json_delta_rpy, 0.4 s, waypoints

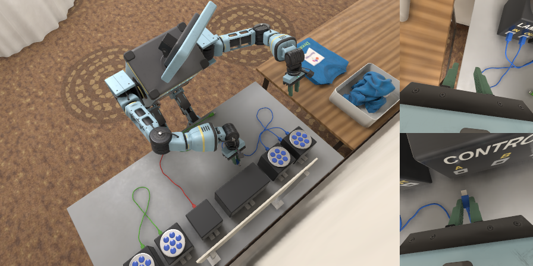R 630 17 58, 34 0 -94, 0 -100 0, 15. L 548 486 162, 34 0 -94, 0 -100 0, 36. Base. Camera 917 -373 1233, -40 26 -88, 61 79 -4

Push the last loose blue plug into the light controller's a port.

{"right": {"position": {"x": 6.5, "y": -0.4, "z": -1.3}, "rotation": {"roll": 0.0, "pitch": -0.3, "yaw": 0.0}, "grip": 0.00}, "left": {"position": {"x": -0.1, "y": 0.1, "z": 0.1}}, "base": {"forward": 0.1, "left": 0.0, "turn_left": 0.0}}
